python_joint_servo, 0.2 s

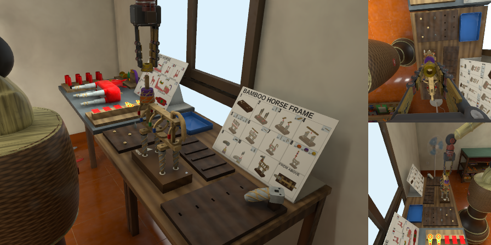R joints -6 -7 28 103 1 56 95, 487 49 1122, -1 1 -100, 100 1 -1, 37. Torso joints 251. Base. Camera 109 -818 1320, 48 77 -42, 86 -52 2
arm.servo_j([-0.098, -0.119, 0.482, 1.803, 0.015, 0.977, 1.652])
arm.gripper.move(0.037)
torso.move(0.251)
base.move(0.000, 0.000, 0.000)

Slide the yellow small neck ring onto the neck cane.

arm.servo_j([-0.058, -0.119, 0.487, 1.809, -0.003, 0.967, 1.586])
arm.gripper.move(0.035)
